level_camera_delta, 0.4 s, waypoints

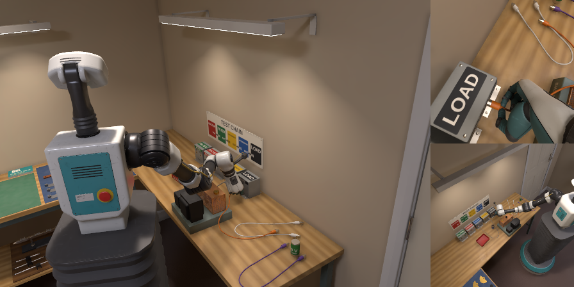R 55 956 1509, -1 78 62, 42 57 -71, 0, tips 17 37 107, 20 53 107, 7 45 63, -10 43 56, -22 42 51. Base. Camera 997, -3 41 91, 100 6 0

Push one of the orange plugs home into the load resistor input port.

R498499499500500500512t500489501i497514501m499499511r500498509l501497508 B500500500
